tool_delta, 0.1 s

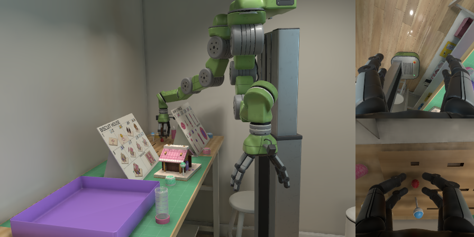R -103 434 1972, 0 100 0, -26 0 -97, 31, tips 18 -24 147, 18 23 146, -18 23 146, -18 -24 147. L 228 339 848, 0 100 0, -100 0 -9, 126, tips 18 74 147, 18 -74 147, -18 -74 147, -18 74 147. Base. Camera 496, -1 16 99, 100 3 0

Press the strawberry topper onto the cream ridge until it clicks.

R500500515500500500503t500499500i500502500m500502500r500499500
